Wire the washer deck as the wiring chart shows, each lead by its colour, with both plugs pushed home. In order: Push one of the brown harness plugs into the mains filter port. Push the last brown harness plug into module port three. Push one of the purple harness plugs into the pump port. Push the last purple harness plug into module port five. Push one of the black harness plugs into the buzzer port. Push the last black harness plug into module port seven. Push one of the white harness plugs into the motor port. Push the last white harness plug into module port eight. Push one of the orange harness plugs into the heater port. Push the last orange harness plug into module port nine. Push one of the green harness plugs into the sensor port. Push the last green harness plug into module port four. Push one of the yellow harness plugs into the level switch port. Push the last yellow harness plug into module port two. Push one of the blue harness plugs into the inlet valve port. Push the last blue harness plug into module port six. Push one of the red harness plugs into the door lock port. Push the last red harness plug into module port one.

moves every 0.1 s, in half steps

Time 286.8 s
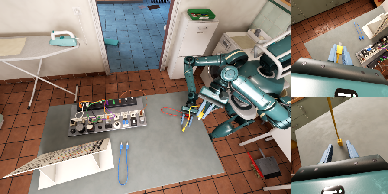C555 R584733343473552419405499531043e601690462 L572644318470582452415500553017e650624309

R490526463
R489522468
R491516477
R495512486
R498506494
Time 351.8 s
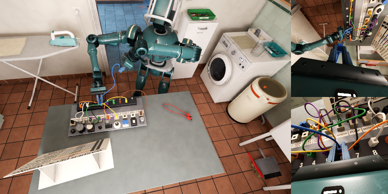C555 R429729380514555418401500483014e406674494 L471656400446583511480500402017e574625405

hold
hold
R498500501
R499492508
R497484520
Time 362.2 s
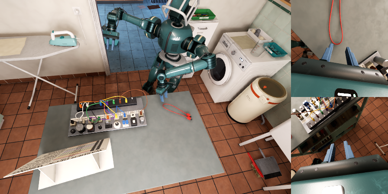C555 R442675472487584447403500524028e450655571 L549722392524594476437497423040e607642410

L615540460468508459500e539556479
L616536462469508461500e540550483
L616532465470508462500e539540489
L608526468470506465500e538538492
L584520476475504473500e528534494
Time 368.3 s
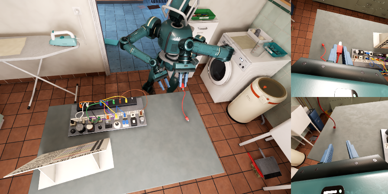C555 R552709406546550426415500447042e469676495 L560651368505582442400500491017e627630416

R506524491 L497490502
R506524491 L500492500
R505522489 L500492500
R506522491 L500492500
R506524491 L500492500
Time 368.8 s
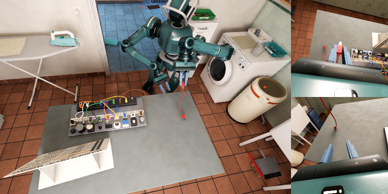C555 R554715404546550426415500447042e472681493 L560649368505582442400500491017e627629416

R506524491 L500492500
R506522491 L500492500
R506520491 L500492500
R504520492 L502490499
R504518492e508502494 L500488500
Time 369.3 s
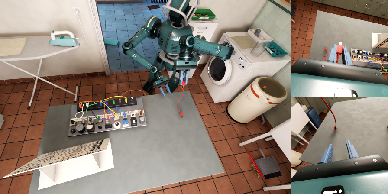C555 R555721402546550426415500447042e474685492 L560647368505582443400500491017e626628417

R504514495e506500495 L500486500
R504512495e508508497 L500486500
R504512495 L500486500
R504510495 L500488500
R502508496 L500492500
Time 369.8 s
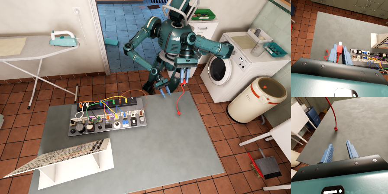C555 R556724400546550426415500447042e476687491 L560644368505582443400500491017e625627417

hold
hold
hold
hold
hold
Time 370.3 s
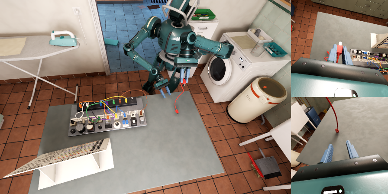C555 R556725400545550426415500447042e477687491 L560643368505582442400500491017e625627418

hold
hold
hold
hold
hold
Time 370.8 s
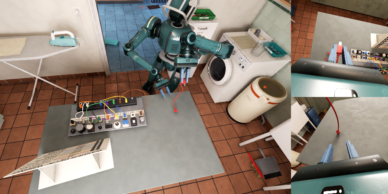C555 R556725400545550426415500447042e477687491 L560643368505582442400500491017e625627418

hold
hold
hold
R499502498 L511500492502498499500
R499504496502498499500 L523502481502496499500
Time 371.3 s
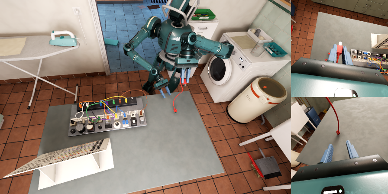C555 R556725400546550426415500447042e477687491 L562643367506582443401500490017e625627418

R505506489503494498500 L538502467
R510506480500490497500 L551500458497498500500
R522508469499486498500 L558496457496502501500
R532510462500484500500 L557494463496506501500
R527506466500488503500 L547498473500504500500e532506506
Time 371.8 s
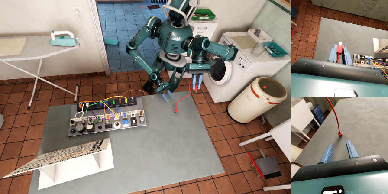C555 R561727392554550433422501438042e483678484 L575643357505581441400500491017e634630417

R514502475497494502500e538450474 L534502482503500500500
R503502488498498501500e522472486 L514502492
Re508496494 L503502498502500499500
R500502500
hold
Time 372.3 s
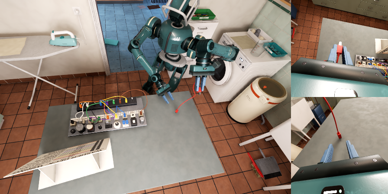C555 R562727390555550433423500437042e488672481 L578643355505582443400500491017e636631418

hold
hold
L500500500
Re497510502
Re492526506
R502498499e490538510
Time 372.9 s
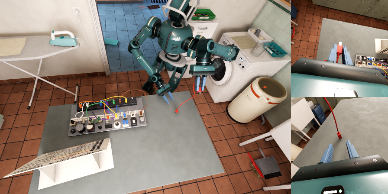C555 R562727390555550433423500437042e488674481 L578643355505582443400500491017e636631418

Re489544513
R502502496e498540507
R512506486499500498500
R524510472496500498500
R536518458494500499500
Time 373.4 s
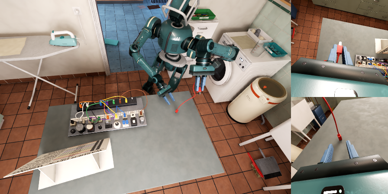C555 R564728388555549433423500437042e490683481 L578643355505582443400500491017e636631418

R541522450495500496500
R534522455
R527522466
R523520471498502501500
R518518474
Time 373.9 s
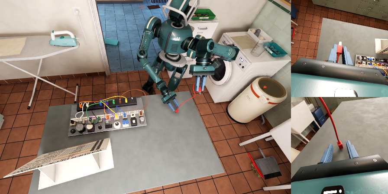C555 R574734376556547432423499436042e507692477 L578643355505582443400500491017e636631418

R513514481
R509508489
hold
hold
hold
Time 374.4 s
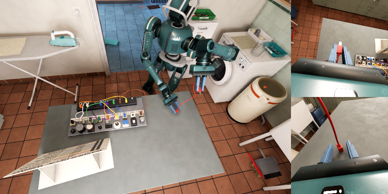C555 R576736374556547431423499437042e513695477 L578643355505582443400500491017e636631418

hold
hold
R499502498
hold
hold
hold
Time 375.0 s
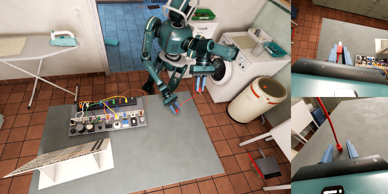C555 R576737373556547431423499437042e513695477 L578643355505582443400500491017e636631418

R501496502
R500494503
hold
hold
hold
R500500500500500500460
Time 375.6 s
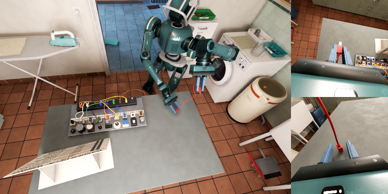C555 R575736374556547431423499437042e512694477 L578643355505582443400500491017e636631418

R500500500500500500460
R500500500500500500460
R500500500500500500467
hold
hold
